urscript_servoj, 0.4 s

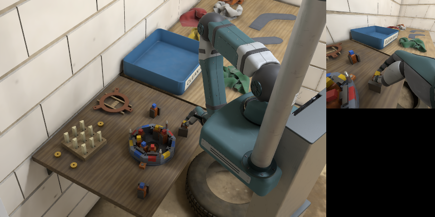R joints 17 85 124 -79 51, 429 -78 70, 49 34 -80, 56 -83 0, 3, tips 15 33 124, 16 59 125, 6 44 68. Torso joints 903. Base. Camera -327 785 1214, 53 -50 -68, -66 -75 5
servoj([0.3041, 1.4894, 2.1582, -1.3806, 0.8949])
rq_move(247)
set_thumb([0.015, 0.033, 0.124])
set_index([0.016, 0.059, 0.125])
set_middle([0.006, 0.044, 0.068])
set_torso([0.903])
set_base([0.000, 0.000, 0.0000])

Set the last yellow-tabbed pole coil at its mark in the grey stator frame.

servoj([0.2614, 1.3404, 2.2972, -1.3349, 0.8237])
rq_move(255)
set_thumb([0.016, 0.047, 0.119])
set_index([0.018, 0.045, 0.120])
set_middle([0.006, 0.044, 0.065])
set_base([0.000, 0.000, -0.0006])
